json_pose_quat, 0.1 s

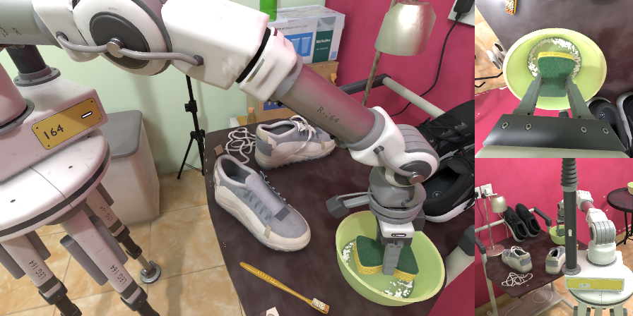R 680 265 77, 19 10 -98, -37 93 2, 45. Camera 603 -81 537, -44 62 -65, 84 54 -4
{"arm": {"position": [0.680, 0.265, 0.077], "rotation": [0.106, -0.188, 0.976, 0.031], "gripper": 0.045}}

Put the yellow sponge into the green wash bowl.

{"arm": {"position": [0.680, 0.265, 0.048], "rotation": [0.109, -0.187, 0.976, 0.030], "gripper": 0.043}}
